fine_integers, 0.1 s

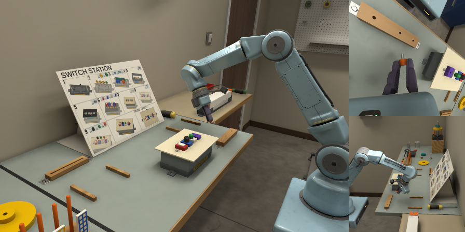R 508 14 86, -55 14 -83, -55 68 48, 14. Camera 125 903 437, 49 -80 -34, -84 -54 5
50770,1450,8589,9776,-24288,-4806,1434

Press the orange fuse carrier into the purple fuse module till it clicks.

49873,5670,9829,13453,-24933,-7091,0
